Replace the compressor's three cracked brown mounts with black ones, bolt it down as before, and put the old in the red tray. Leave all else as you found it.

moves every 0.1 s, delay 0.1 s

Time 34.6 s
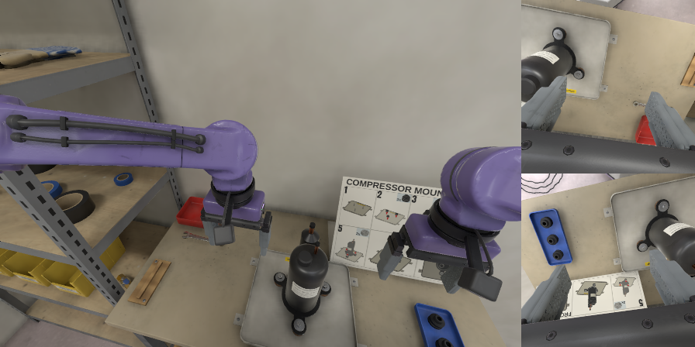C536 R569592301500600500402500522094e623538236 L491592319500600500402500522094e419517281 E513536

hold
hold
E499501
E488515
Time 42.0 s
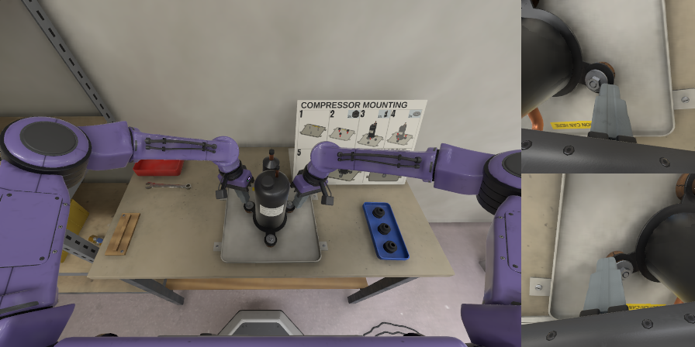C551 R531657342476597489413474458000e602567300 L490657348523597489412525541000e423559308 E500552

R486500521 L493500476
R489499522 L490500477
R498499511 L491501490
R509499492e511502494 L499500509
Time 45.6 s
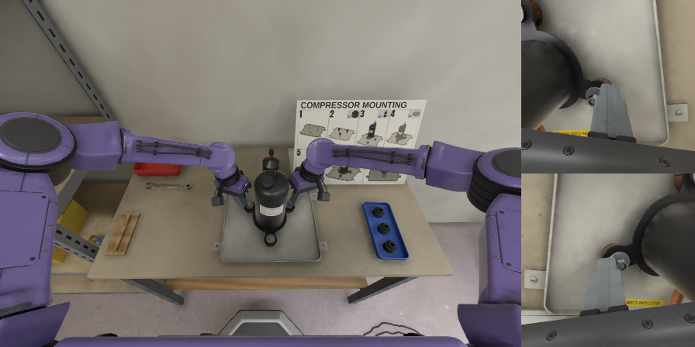C551 R529656347477597489413475458000e598568303 L488656344523597490412525541000e420556307 E500552

R507500495 L511499519
R513499480 L510500505
R508498478 L502499486
R498499487 L493499475
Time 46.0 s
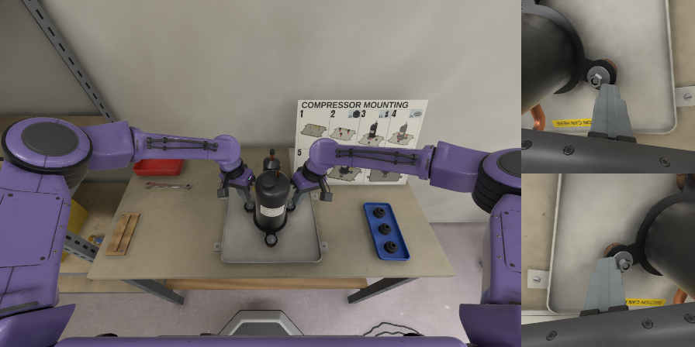C552 R532656343477597489413474458000e603567299 L490656347523597490412525541000e422558307 E500552

R488499506 L490500477
R486500520e482506511 L491500490
R490500521e484508510 L500500510
R498500512e497506502 L507500523
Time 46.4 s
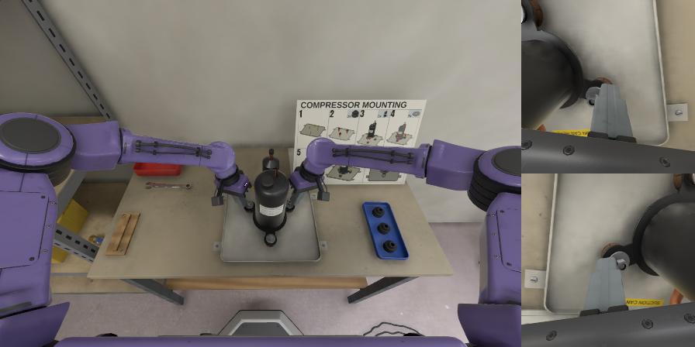C551 R529656348477597489413475458000e598568303 L488656344523597490412525541000e419556307 E500552

R508500494 L511500519
R513499480 L511499504
R508499478 L502499486
R497499487 L493499475
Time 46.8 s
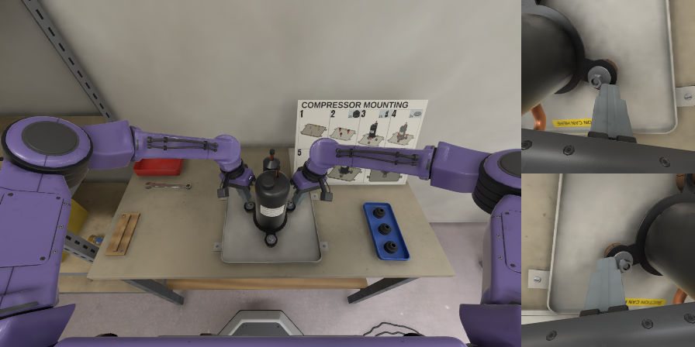C551 R532656343477597489413474458000e603567299 L490656347523597490412525541000e423558308 E500552

R488499507 L489500479
R486500521 L492500492
R489500522 L500500512
R499501512 L506500523e510513506
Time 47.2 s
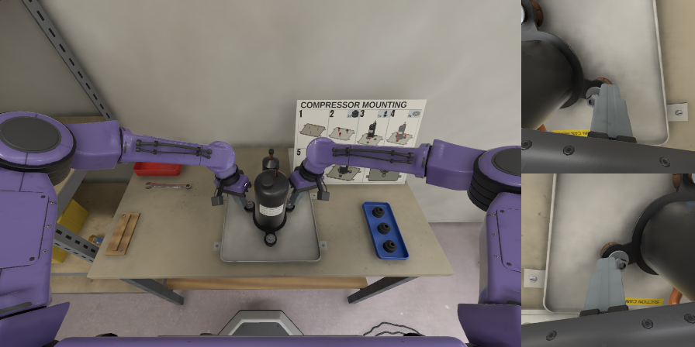C551 R529656348477597489413475458000e598567303 L488656344523597490412526541000e420556307 E500552

R509500493 L511499518e511513506
R514499480 L511499504e507505503
R507498478e515498491 L503499486
R497498488 L493500476
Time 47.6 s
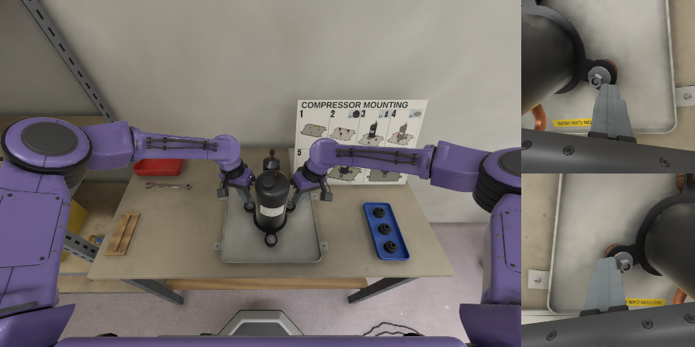C551 R532656343477597489413474459000e603567299 L490656347523597489412525541000e422558308 E500552

R488500506 L490500479
R486500520 L491500492
R491501520 L500500510
R499500513500497501500 L505499523500503499500
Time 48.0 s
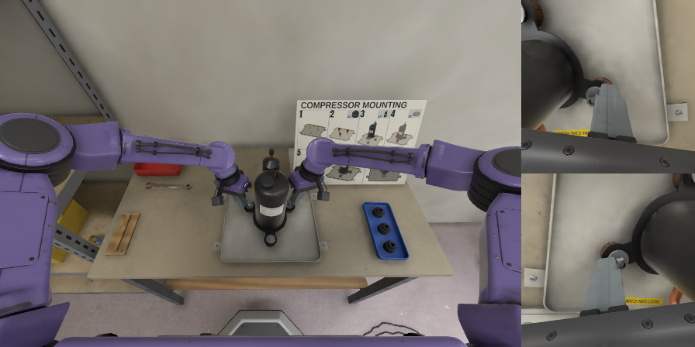C551 R529656348477597489413474459000e598568303 L488656344523597490412526541000e419556307 E500552

R505496505504481502500 L506496520503518498500
R508491500509463503500e510506495 L502493509508535497500e496512501
R506490496513451504500e511508494 L498491500511546497500e488510498
R503491495514448504500e511509494 L497492496512550496500
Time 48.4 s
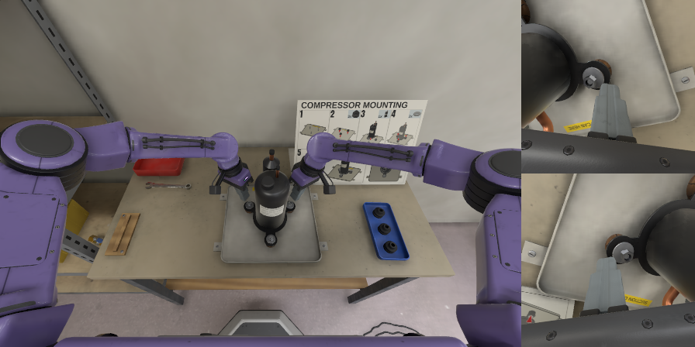C551 R531654348478597489436477427000e601570301 L489654348523597489433524571000e419561307 E500552

R499493494514447504500e509508495 L498493496511550496500
R497495493514447504540e507506496 L500495496511551496540
R495499491514449503540e506507497 L502497496511550496540
R494500491514453503540e505507497 L504498494511550496535e495508499
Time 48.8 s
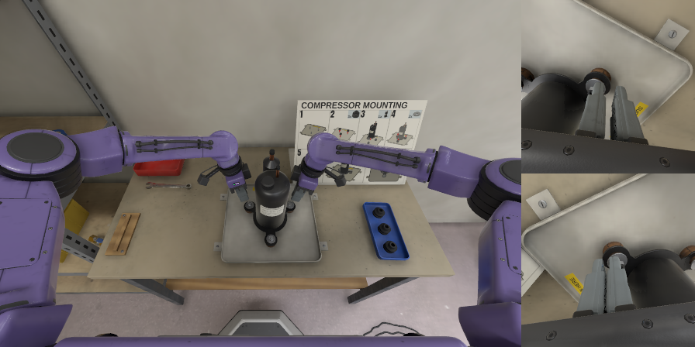C551 R530651345479598492497492400037e604572299 L489652347520597489492513599040e416564307 E500552

R495500494509469502500e503506498 L505499493510550496500e498508500
R497500497504485501500 L506500493510546497500e500508501
R499500500501497500500 L505501495507531498500e499507500
L503501498503514499500
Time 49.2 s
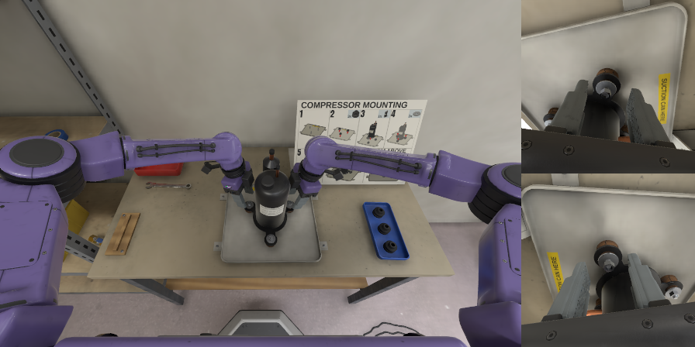C551 R529652344480598495525500403046e605573299 L491652345518598490547501588047e416567307 E500552

R500500500 L500500500
L500499500500500500500
hold
R500501500500501500480 L500501500500502500479
